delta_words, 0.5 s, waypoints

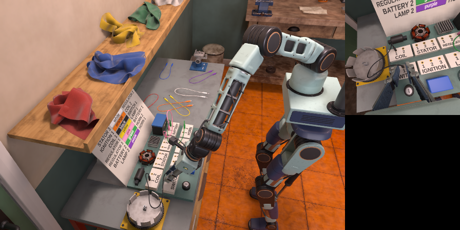R -42 844 602, -48 86 13, 25 -1 97, 22. Base. Camera 1721, -2 66 75, 100 3 0

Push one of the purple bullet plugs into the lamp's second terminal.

R right 38 up 83 away 58 tipaway 2 ccw 2 tipright 8 open 9 B500500500
